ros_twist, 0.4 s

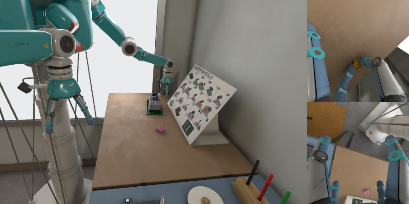R 272 -200 203, 0 1 -100, 0 100 1, 126, tips 0 -73 123, 72 0 123, 0 72 123, -72 0 123. L 422 580 18, 1 0 -100, -96 -27 -1, 10, tips 0 10 123, 92 0 112, 0 -13 123, -96 0 109. Base. Camera 624 -567 478, -22 88 -42, 96 27 6

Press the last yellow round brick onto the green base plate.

right_twist: {linear: {x: 0.000, y: 0.000, z: 0.000}, angular: {x: 0.00, y: 0.00, z: 0.00}}
right_gripper: {position: 0.126}
right_thumb: {thumb_x: 0.000, thumb_y: 0.000, thumb_z: 0.000}
right_index: {index_x: 0.000, index_y: 0.000, index_z: 0.000}
right_middle: {middle_x: 0.000, middle_y: 0.000, middle_z: 0.000}
right_ring: {ring_x: 0.000, ring_y: 0.000, ring_z: 0.000}
left_twist: {linear: {x: -0.002, y: 0.000, z: 0.046}, angular: {x: 0.00, y: 0.00, z: -0.09}}
left_gripper: {position: 0.000}
left_thumb: {thumb_x: 0.000, thumb_y: -0.033, thumb_z: -0.032}
left_index: {index_x: -0.021, index_y: 0.000, index_z: 0.016}
left_middle: {middle_x: 0.000, middle_y: 0.039, middle_z: -0.055}
left_ring: {ring_x: 0.015, ring_y: 0.000, ring_z: 0.011}
cmd_vel: {linear: {x: 0.000, y: 0.000}, angular: {z: 0.000}}
